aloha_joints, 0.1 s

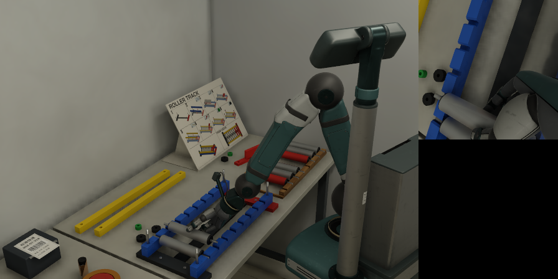R joints -43 11 141 -10 136, 394 329 69, 32 87 -37, 31 -46 -83, 14, tips 15 27 124, 15 67 125, 6 45 63. Torso joints 499. Base. Camera -640 1078 955, 71 -57 -41, -63 -77 -2
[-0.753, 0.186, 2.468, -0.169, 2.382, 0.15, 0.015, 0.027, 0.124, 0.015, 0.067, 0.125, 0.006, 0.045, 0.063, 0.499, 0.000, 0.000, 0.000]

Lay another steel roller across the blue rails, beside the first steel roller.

[-0.755, 0.200, 2.475, -0.191, 2.383, 0.00, 0.020, 0.055, 0.114, 0.020, 0.038, 0.114, 0.006, 0.044, 0.063, 0.499, 0.000, 0.000, 0.000]
